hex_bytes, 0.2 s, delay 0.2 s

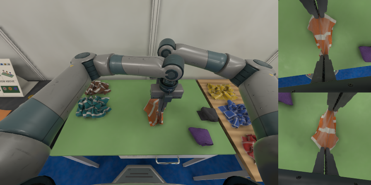R 117 463 429, 0 100 0, -100 0 -1, 4. L 114 463 295, 0 100 1, 100 0 1, 3. Base. Head 0 48. Camera 1466, 0 75 67, 100 0 0

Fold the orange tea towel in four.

86C75F7C0800800800FBB7958AA7BB800800800FFF800800800800800
